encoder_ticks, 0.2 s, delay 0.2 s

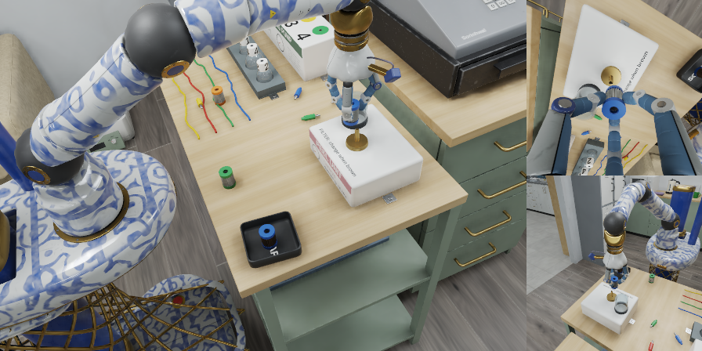R joints 31 50 47 67 -35 78 -160, 624 -67 1015, -1 0 -100, -99 12 1, 25, tips 0 -22 146, 19 11 146, -16 9 146. Torso joints 552. Base. Camera 283 -675 1608, 14 66 -74, 92 -37 -15
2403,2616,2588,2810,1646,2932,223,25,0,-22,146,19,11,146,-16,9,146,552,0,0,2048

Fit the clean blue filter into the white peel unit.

2396,2643,2580,2781,1630,2925,193,11,0,-11,142,7,4,141,-2,0,139,552,0,0,2048
